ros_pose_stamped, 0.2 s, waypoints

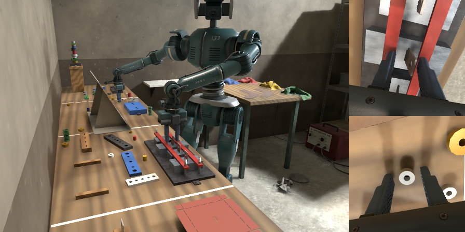R 44 -730 865, -1 -1 -100, -59 -81 1, 40. L 562 91 923, 0 0 -100, -82 58 0, 33. Base. Camera 1417 662 1344, -80 -52 -30, -55 83 1
right_pose: {position: {x: 0.0436, y: -0.7300, z: 0.8650}, orientation: {x: 0.952, y: -0.307, z: -0.002, w: 0.004}}
right_gripper: {position: 0.0396}
left_pose: {position: {x: 0.5622, y: 0.0914, z: 0.9228}, orientation: {x: 0.459, y: -0.889, z: 0.000, w: 0.002}}
left_gripper: {position: 0.0327}
base: {forward: 0.0000, left: 0.0000, turn_left: 0.000}

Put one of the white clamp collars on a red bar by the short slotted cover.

right_pose: {position: {x: 0.0435, y: -0.7301, z: 0.8650}, orientation: {x: 0.952, y: -0.307, z: -0.002, w: 0.000}}
right_gripper: {position: 0.0000}
left_pose: {position: {x: 0.5622, y: 0.0915, z: 0.9230}, orientation: {x: 0.459, y: -0.889, z: 0.001, w: 0.002}}
left_gripper: {position: 0.0000}
base: {forward: -0.0001, left: -0.0002, turn_left: 0.000}
